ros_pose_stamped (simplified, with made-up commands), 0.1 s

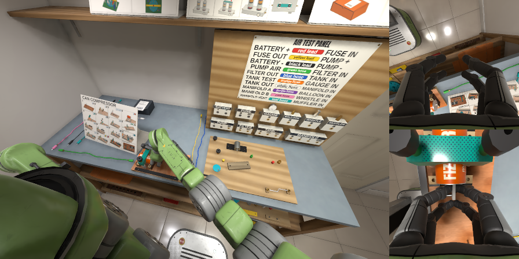R 439 311 53, 6 26 -96, 100 -1 6, 2, tips 19 -9 146, 18 8 145, -18 5 146, -18 -7 146. L 202 587 148, 3 11 -99, 32 94 12, 30, tips 18 23 146, 18 -23 147, -18 -23 147, -18 24 146. Base. Camera 109 21 747, 65 15 -74, 23 -97 0
right_pose: {position: {x: 0.4394, y: 0.3115, z: 0.0531}, orientation: {x: -0.701, y: -0.701, z: -0.114, w: 0.069}}
right_gripper: {position: 0.0018}
right_thumb: {thumb_x: 0.0185, thumb_y: -0.0095, thumb_z: 0.1458}
right_index: {index_x: 0.0184, index_y: 0.0084, index_z: 0.1455}
right_middle: {middle_x: -0.0184, middle_y: 0.0050, middle_z: 0.1457}
right_ring: {ring_x: -0.0184, ring_y: -0.0066, ring_z: 0.1459}
left_pose: {position: {x: 0.2023, y: 0.5869, z: 0.1482}, orientation: {x: 0.164, y: 0.985, z: 0.059, w: 0.008}}
left_gripper: {position: 0.0303}
left_thumb: {thumb_x: 0.0185, thumb_y: 0.0228, thumb_z: 0.1465}
left_index: {index_x: 0.0184, index_y: -0.0234, index_z: 0.1468}
left_middle: {middle_x: -0.0184, middle_y: -0.0232, middle_z: 0.1465}
left_ring: {ring_x: -0.0184, ring_y: 0.0239, ring_z: 0.1462}
base: {forward: 0.0000, left: 0.0000, turn_left: 0.000}

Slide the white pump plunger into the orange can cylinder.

right_pose: {position: {x: 0.4393, y: 0.3115, z: 0.0523}, orientation: {x: -0.701, y: -0.701, z: -0.114, w: 0.069}}
right_gripper: {position: 0.0040}
right_thumb: {thumb_x: 0.0185, thumb_y: -0.0115, thumb_z: 0.1458}
right_index: {index_x: 0.0184, index_y: 0.0087, index_z: 0.1453}
right_middle: {middle_x: -0.0184, middle_y: 0.0053, middle_z: 0.1453}
right_ring: {ring_x: -0.0184, ring_y: -0.0071, ring_z: 0.1456}
left_pose: {position: {x: 0.2025, y: 0.5869, z: 0.1481}, orientation: {x: 0.164, y: 0.985, z: 0.059, w: 0.007}}
left_gripper: {position: 0.0220}
left_thumb: {thumb_x: 0.0185, thumb_y: 0.0178, thumb_z: 0.1465}
left_index: {index_x: 0.0184, index_y: -0.0184, index_z: 0.1468}
left_middle: {middle_x: -0.0184, middle_y: -0.0182, middle_z: 0.1465}
left_ring: {ring_x: -0.0184, ring_y: 0.0199, ring_z: 0.1462}
base: {forward: 0.0001, left: 0.0000, turn_left: 0.000}
